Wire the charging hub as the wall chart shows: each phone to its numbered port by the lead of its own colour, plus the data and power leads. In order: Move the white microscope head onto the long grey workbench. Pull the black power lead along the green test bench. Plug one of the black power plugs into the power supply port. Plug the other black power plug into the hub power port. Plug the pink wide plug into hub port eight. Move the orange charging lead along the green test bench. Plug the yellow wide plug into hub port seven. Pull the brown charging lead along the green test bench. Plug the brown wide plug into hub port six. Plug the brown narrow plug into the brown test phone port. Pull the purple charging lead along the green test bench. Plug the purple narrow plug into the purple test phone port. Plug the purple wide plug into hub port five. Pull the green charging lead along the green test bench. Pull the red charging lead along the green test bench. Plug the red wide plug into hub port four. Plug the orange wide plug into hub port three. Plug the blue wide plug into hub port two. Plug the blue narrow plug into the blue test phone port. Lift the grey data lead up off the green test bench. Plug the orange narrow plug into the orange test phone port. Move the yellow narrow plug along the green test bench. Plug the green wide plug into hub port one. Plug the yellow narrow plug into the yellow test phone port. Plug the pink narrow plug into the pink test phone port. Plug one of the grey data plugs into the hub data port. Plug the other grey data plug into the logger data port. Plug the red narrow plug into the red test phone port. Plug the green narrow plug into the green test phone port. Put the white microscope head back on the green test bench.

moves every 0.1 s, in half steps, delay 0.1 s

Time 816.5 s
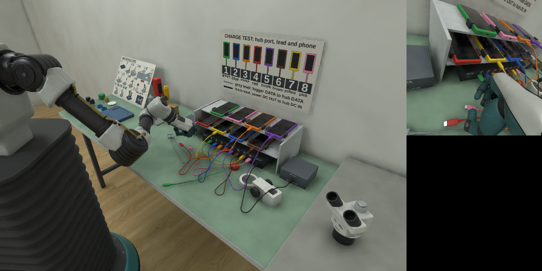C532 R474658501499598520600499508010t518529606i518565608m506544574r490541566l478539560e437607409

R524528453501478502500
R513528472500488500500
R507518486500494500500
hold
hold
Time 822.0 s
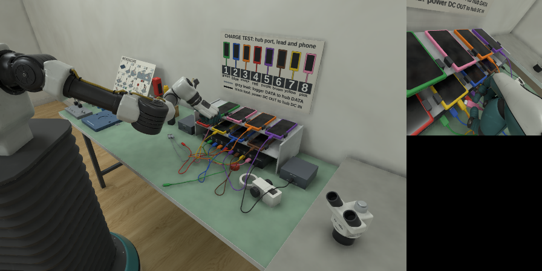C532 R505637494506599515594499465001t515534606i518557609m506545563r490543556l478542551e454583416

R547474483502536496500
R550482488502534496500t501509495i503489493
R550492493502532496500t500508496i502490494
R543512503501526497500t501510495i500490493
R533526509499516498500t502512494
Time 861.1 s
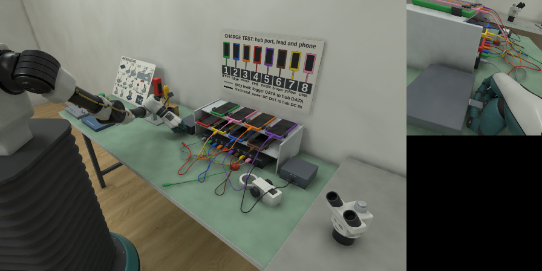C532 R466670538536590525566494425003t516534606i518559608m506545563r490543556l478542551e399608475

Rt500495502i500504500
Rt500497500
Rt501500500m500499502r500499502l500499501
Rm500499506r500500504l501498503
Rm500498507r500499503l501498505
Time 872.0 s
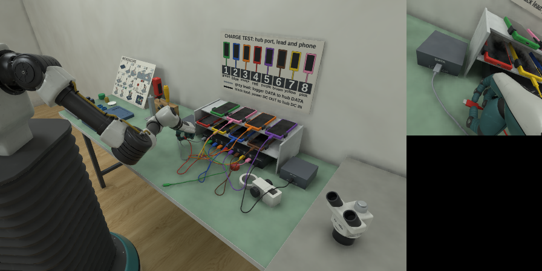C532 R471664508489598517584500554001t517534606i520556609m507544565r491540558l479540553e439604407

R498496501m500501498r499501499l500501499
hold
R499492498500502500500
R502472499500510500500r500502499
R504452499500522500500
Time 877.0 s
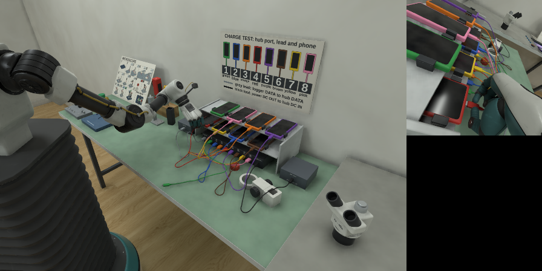C532 R489651513517598512562500421001t514535606i519556609m507546563r490543556l478541551e422608459

hold
R500496500t505514492i502485490
R499496498t502505498i501495497
R499496498t500499500i500501500
R499496498t499497500i499504500
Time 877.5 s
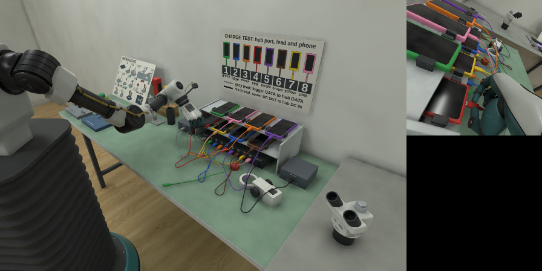C532 R489651513517598513562500421001t514535606i520556609m507546563r490543556l478541551e422608458

Rt499494500i499506500
Rt500496500i499506500m500500501r500499501l500500501
Rt502500500i499503499m500499505r500498504l501498503
Rt503502500m500498507l501498503
Rt503501500m500498508r500499506l501498504
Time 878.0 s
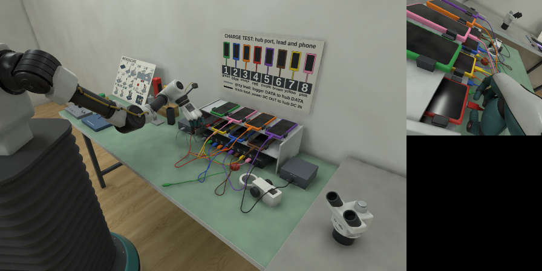C532 R489651513517598512561500421008t514530606i518563608m507545566r490542558l478540553e422608458

Rm500500506l501499505
Rm500500504r500500504
R496496498t501500500
Rr500500502l500500501
hold
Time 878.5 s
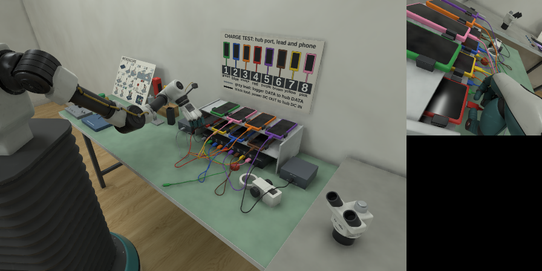C532 R489651513517598512561500421007t517531606i518563608m507543574r490541564l479539559e422608458

Rr500499501l500500501
Rr500499501
R497496495500498500500t500501500i500499500
R489500488500492500500
R486502483500486500500
R485504481500486500500
R487502487501490502500
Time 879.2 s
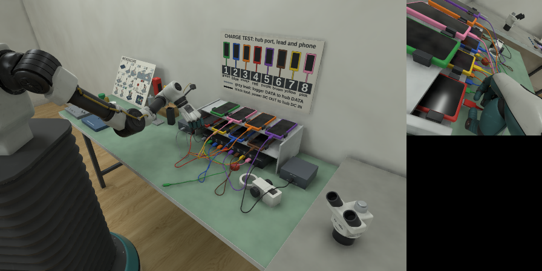C532 R487652511516598513566499425006t517532606i518562608m507543574r490540566l478539560e423611453

R491500494
R496496498500498500500
hold
Rt500504500i500495500
hold
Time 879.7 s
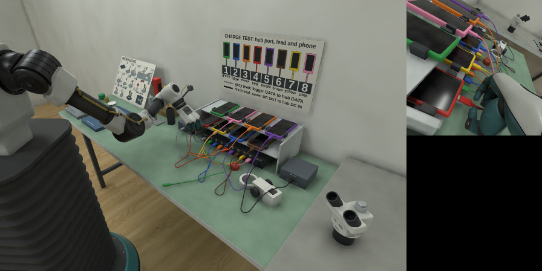C532 R485653510515598514569500428005t517532606i518562608m507543574r490540566l478539560e423612449

Ri501495500
Rt500502500i501495500
Rt500502500i501495500
Rt500497500
Rt501504497i501494496m500500499r500500499l500501499
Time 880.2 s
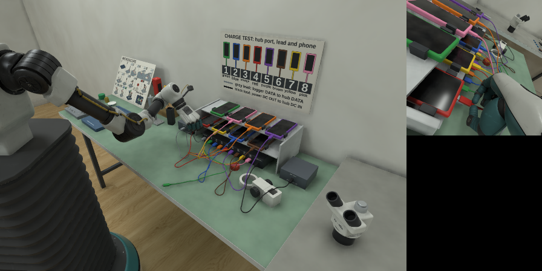C532 R485653510515598514569500428000t517536607i519554609m507543574r490540566l478539560e423612450

Rt501508495i501492494m500500497r500500497l501500497
R499494498l501501497
R499488498m500500497r500500497
R500486500t501510495i502491495m500500497r500500497l501501498
R501490502t501512494i502489494m500500497r500500497l500500498
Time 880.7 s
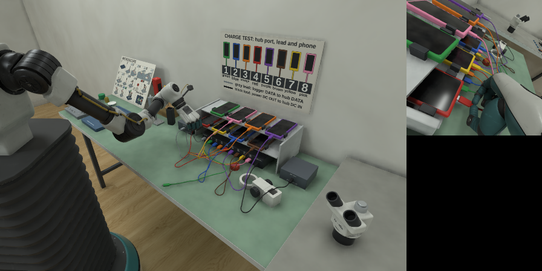C532 R485652510515598514569500428000t517537606i519552607m507543570r490540562l479540556e423612449

R503492505t502514492i503488492m500500497r500500497l500500498
R504494507t502516491i503485490m500500497r500500497l500500498
R506494508t503518489i503484488m500500497l500501498
R508494509t503519488i504483487m500500497r500501498l500501498
R509494511l500501498
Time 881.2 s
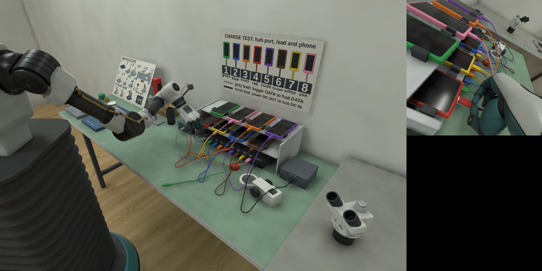C532 R486651510515598514569500428000t517537606i519552608m507544565r490540558l479540553e423612450

R508496512i504482486m500501498r500501499
R507494510
R507494510t504519488r499501499l500501499
hold
hold
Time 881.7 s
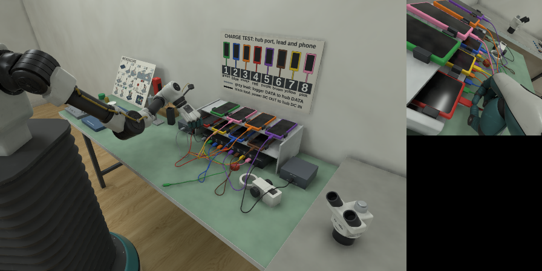C532 R486651511515598514569500428000t516538606i519552609m507545563r490541557l478542551e423611452

R502494503t504517490i504484488m500500501r500501500l500500501
R499494498500500500500t503508495i502494494m500500502r500500502l501498503
R498496497t502498499i500505498m499499506r500499505l501498506
Rt501494501i499510499m499498509r500498508l501498507
R497490499t500493502i498510500m500499508
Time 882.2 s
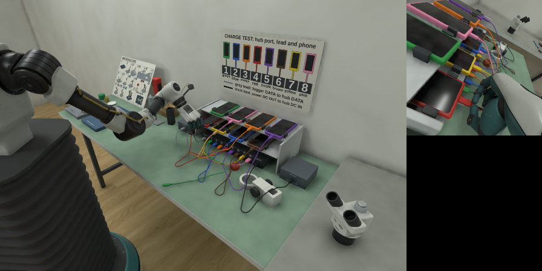C532 R486651511514598514570500428000t518537606i520555607m506544567r490541560l479540555e424612451

R493486497500498500500t500493501i498507501r500500504l500499503
R482478491500488500500t500493500i499504500r500500502
R467474483500474500500t500497499m500501501
R452484479502456499500t500500499i500501500
R440500475502442499500t500501500
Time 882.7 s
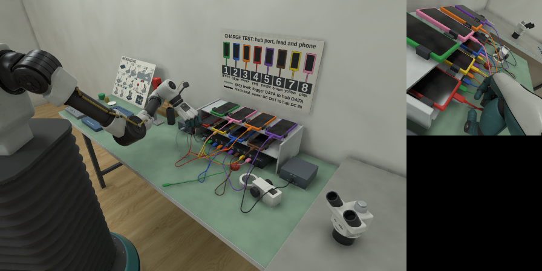C532 R481647509513598516579500438011t517528606i518565607m507543574r490540566l478539559e425613445

R436512476502436499500t500501500
R437516477503436501500
R438518479503436501500
R438518479501434502500
R438516479500434500500
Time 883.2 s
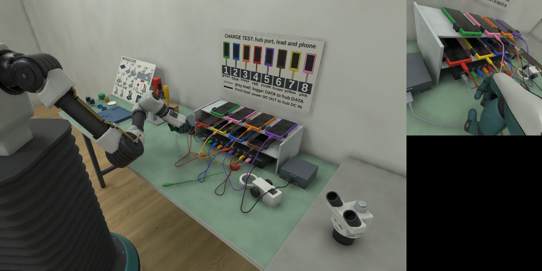C532 R464651502502598522600499493010t517529606i518565608m507544574r490540566l478539559e429615416

R438514479500436500500
R437512477501436502500
R438508476498438501500
R447502478498446501500
R458498484498460501500
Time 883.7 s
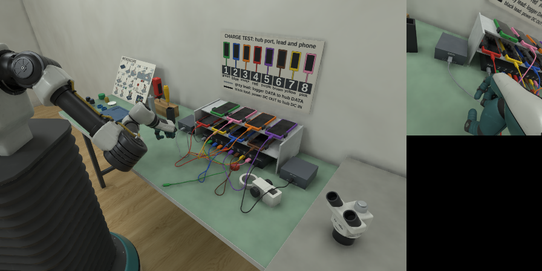C532 R448655496490598518587499550010t517529606i518565608m507544574r490540566l478539559e438601395

R477498494500478500500
R493498500500494500500
hold
hold
hold
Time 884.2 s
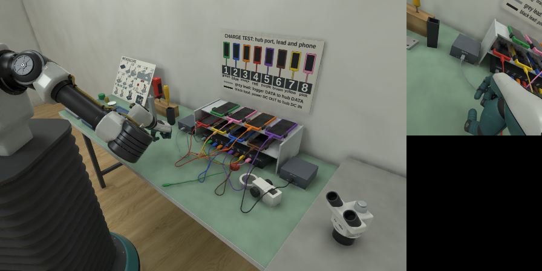C532 R444655494487598517579500561010t517529606i518565608m507544574r490540566l478539559e444591392

hold
R498498504
R497500507
hold
hold
hold
